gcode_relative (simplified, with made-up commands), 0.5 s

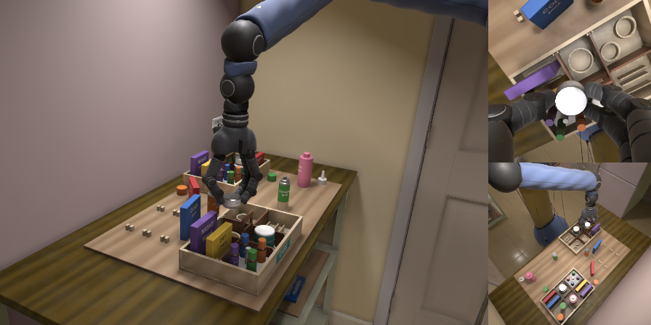R 709 -79 178, 1 0 -100, -55 -83 -1, 35, tips 0 -29 176, 15 28 178, -15 29 178. Base. Camera 330 689 568, 39 -86 -34, -90 -43 5

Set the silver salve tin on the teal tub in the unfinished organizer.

G91 G1 X-69.5 Y-32.0 Z-37.8 A0.1 B0.1 C17.1 S19.7
